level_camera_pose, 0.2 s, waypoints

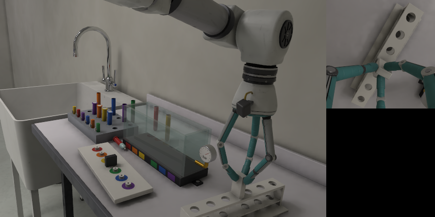R 183 299 501, 0 100 0, -48 0 88, 13, tips 0 -12 199, 11 7 199, -11 7 199. Base. Camera 411, 2 30 95, 100 -5 0
R546575375500600500452500588013t500500500i500500500m500500500 B500500500

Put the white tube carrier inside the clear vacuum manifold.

R546572375500600500452500588024t500525489i470482484m531482484
